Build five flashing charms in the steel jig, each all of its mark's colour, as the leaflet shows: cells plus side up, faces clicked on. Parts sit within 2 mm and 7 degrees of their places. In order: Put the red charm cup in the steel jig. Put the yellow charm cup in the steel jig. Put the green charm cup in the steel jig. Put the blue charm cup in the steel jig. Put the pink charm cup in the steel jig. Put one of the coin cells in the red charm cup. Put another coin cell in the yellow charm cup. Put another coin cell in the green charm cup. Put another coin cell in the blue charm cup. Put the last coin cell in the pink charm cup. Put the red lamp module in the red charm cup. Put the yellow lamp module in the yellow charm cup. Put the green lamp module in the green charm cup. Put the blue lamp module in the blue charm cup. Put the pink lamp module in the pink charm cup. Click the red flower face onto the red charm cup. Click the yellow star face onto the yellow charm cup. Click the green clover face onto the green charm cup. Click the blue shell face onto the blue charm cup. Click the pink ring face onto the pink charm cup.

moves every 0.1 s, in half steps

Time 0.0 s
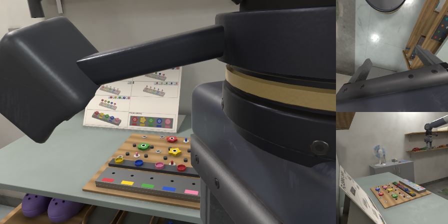C521 R510547267499600501469499595110e430463253

R499500498
B501500503
B504499510
R500498500 B509497519
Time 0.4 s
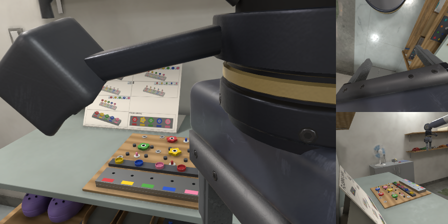C521 R510547269499600501467499595110e430463253

B513496529
B517496538
B521495547
B525494555
